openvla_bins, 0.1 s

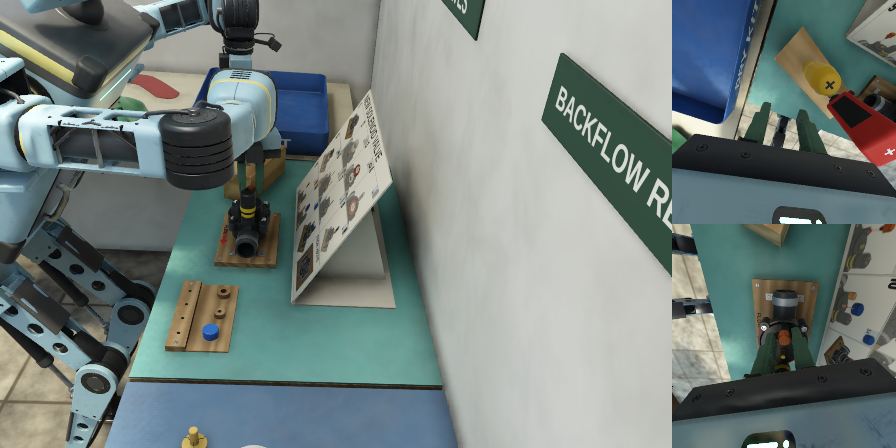R -174 -75 1188, -8 84 54, 95 -11 30, 22. L -227 -286 1374, -8 84 54, 22 54 -81, 37. Base. Camera 703, 8 -84 -54

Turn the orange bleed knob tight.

128 127 128 131 92 105 50 128 128 128 128 128 128 85 128 128 128
